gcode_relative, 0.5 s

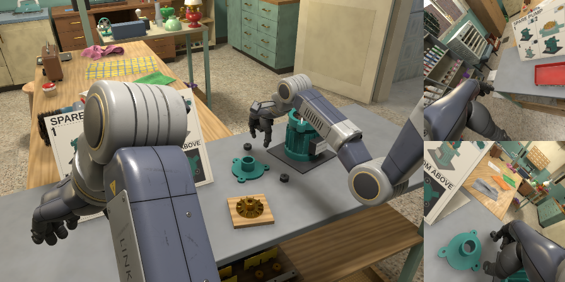R 536 -412 111, 1 0 -100, 85 -53 1, 30, tips 15 15 124, 15 77 125, 6 44 74, -10 40 66, -21 39 60. L 513 241 329, 0 0 -100, -100 -3 0, 96, tips 15 12 123, 21 -106 124, 4 -106 125, -13 -107 122, -28 -104 102. Base. Camera 224 432 667, 42 -73 -53, -88 -47 -4

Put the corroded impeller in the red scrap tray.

T1 G91 G1 X-57.6 Y-74.4 Z72.4 A-0.1 B0.1 C9.8 S22.0
T1 M100 (thumb) 0.2 5.8 -0.5
T1 M100 (index) 0.7 -5.4 -0.6
T1 M100 (ring) 0.1 0.0 -1.1
T1 M100 (little) -0.3 1.0 -0.6
T2 G91 G1 X-0.1 Y-0.3 Z0.1
